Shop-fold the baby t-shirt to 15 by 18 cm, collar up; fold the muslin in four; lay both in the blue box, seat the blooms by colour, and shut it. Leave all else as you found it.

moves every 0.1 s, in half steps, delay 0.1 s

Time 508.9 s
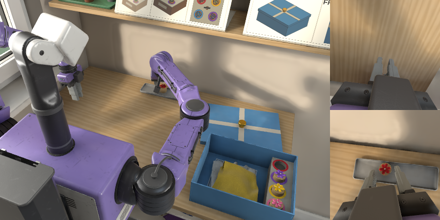C540 R500697535503585553600500494048e525651426 L413684491509600497464501407016e363590433

R501530517
R503524513
hold
R501508504
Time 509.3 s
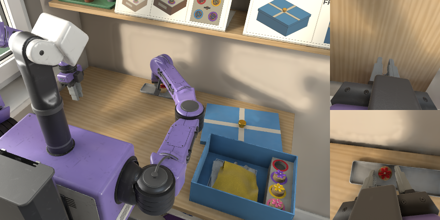C540 R500702538503585553600500494048e520654428 L412684491509600497464501407016e363590433

hold
hold
hold
R500500500500500500494
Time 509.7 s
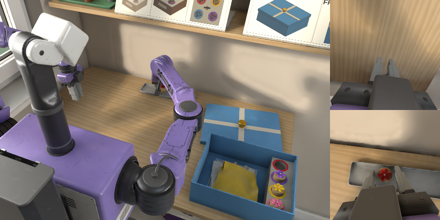C540 R500703538503585553600500494048e520654428 L412684491509600497464501407016e363590433

hold
R500500500500500500494
hold
R500500500500500500494
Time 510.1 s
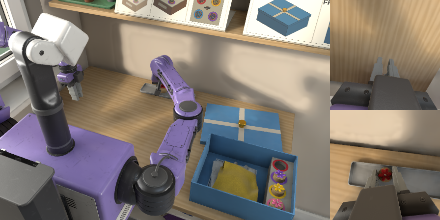C540 R500703538503585553600500494036e520654428 L412684491509600497464501407016e363590433

hold
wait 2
R499490496500500500494
R499480493
R498464488
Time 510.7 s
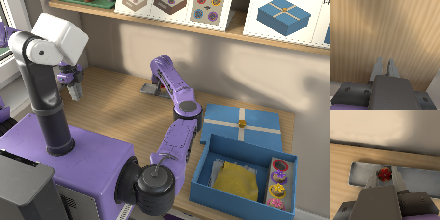C540 R500703538503585553600500494034e521654428 L412684491509600497464501407016e363590433

R501454482e525480490
R501450476e531478488
R503456469e539482484
R513464459
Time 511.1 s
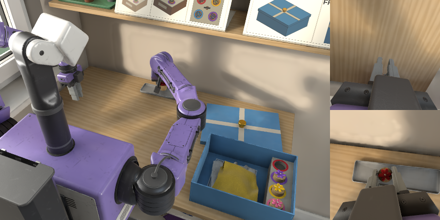C540 R500696536503585553600500494034e525651426 L412684491509600497464501407016e363590433

R520470448500502500500
R530476432500504500500
R540480419498506501500
R550482406497508500500e591484434
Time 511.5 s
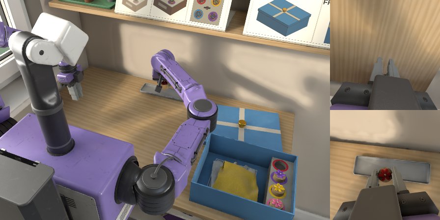C540 R503692528504584554600500493034e535647420 L412684491509600497464501407016e363590433

R556482398498508501500e592484426
R561482394498508501500e590486417
R562482393498508501500e585486411
R565482393497508500500e576490410
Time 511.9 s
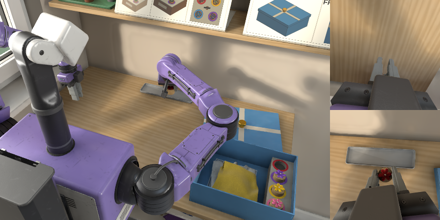C540 R510689515505584554599500490034e546646412 L413684491509600497464500407016e363590433

R565480396497510500500e569494408
R568478396497510500500
R571476396498510501500
R576474397500508500500
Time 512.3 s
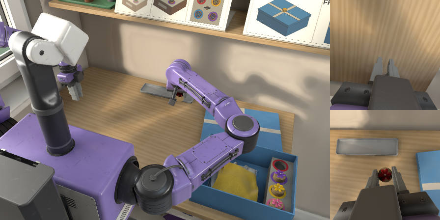C540 R520686498508585553599500485034e559644394 L413684491509600497464501407016e363590433

R581472396500510500500
R585472395499510498500e544506382
R588472393497510500500
R592474392497510500500
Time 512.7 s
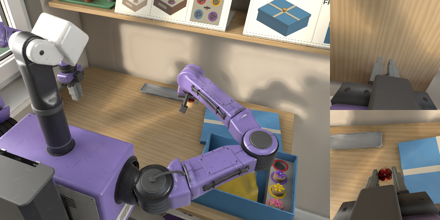C540 R532682483511584553598500480034e566644377 L413684491509600497464501407016e363590433

R594474390497510500500
R595478392498510501500
R595482392500510500500
R596486393500508500500
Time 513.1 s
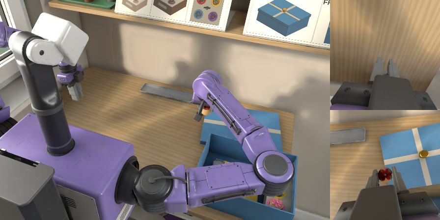C540 R546678466513585552597500475034e568646359 L413684491509600497464501407016e363590433

R598490392500508500500
R601494390497508500500
R605496384497508500500
R609496383497510500500
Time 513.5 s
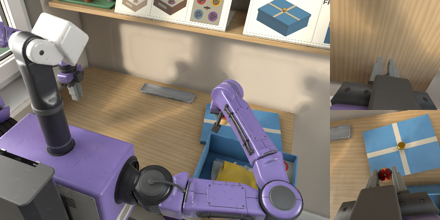C540 R560676450515584551596500471034e566651340 L413684491509600497464501407016e363590433

R612496381500510500500
R612496384500508500500e456532402
R611498387500508500500e454530411
R603500396
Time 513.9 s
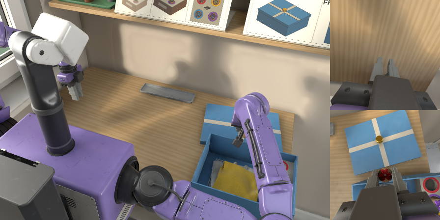C540 R576676433517584551594500467034e560657325 L413684491509600497464501407016e363590433

R595500408500506500500
R582500423
R569502439
R561506451
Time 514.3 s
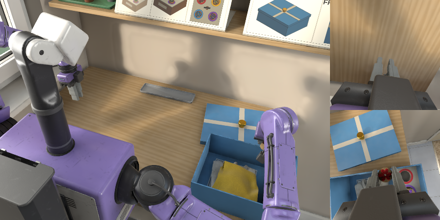C540 R590676419518584550594501465034e555660317 L413684491509600497464501407016e363590433

R553512460497502500500
R543518470
R531522478
R520526486
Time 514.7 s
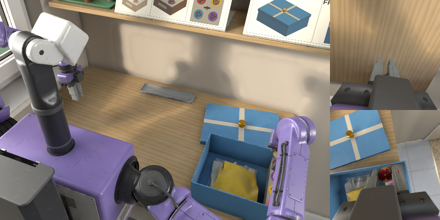C540 R598677413519585549593500464034e554661316 L413684491509600497464501407016e363590433

R509528492
R503530497
R502532499
R500528500
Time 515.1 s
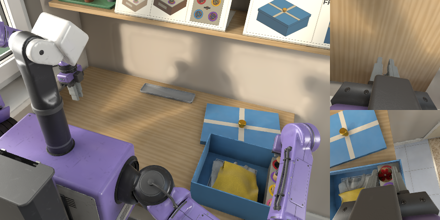C540 R599682412519585549593500464034e553662314 L413684491509600497464501407016e363590433

R500524500
hold
R500508500
hold
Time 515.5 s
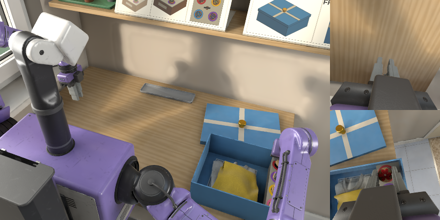C540 R599685412519585549593500464034e552663314 L413684491508600497464501407016e363590433

hold
hold
R500502500
R501504502
R501508502
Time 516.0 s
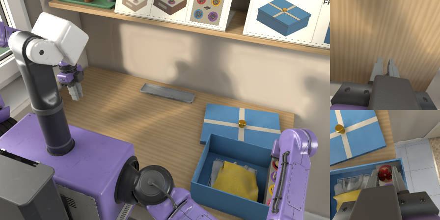C540 R599686412519585549593500464034e552663314 L413684491508600497464501407016e363590433

R501512502
R501514502
R500516500
R500516500
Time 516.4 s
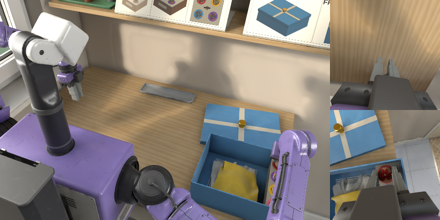C540 R600688412519585549593500464034e552663314 L413684491509600497464501407016e363590433

R500518500
R500518500
R500518500
R500516500
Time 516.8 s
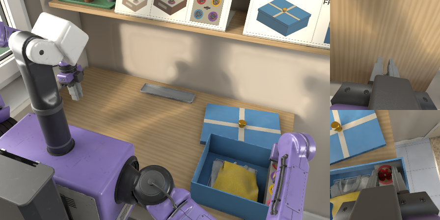C540 R600690412519585549593500464034e551663313 L413684491509600497464501407016e363590433

R500514500
R500516500500500500500
hold
hold
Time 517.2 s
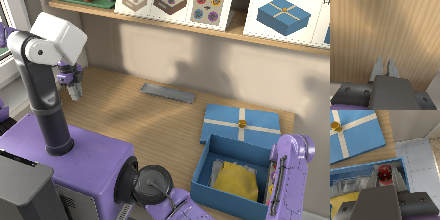C540 R600690412520584550593500464034e551663313 L412684491509600497464501407016e363590433

hold
hold
R500510500
R500504500497500503510
R500502500497500503508
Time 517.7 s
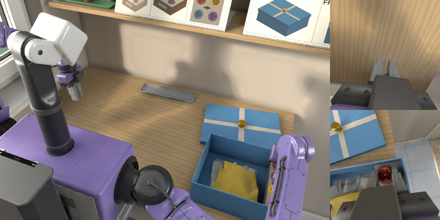C540 R600691412520584550593500464044e551664313 L412684491509600497464501407016e363590433

hold
R500498500
hold
R500498500
R500498500
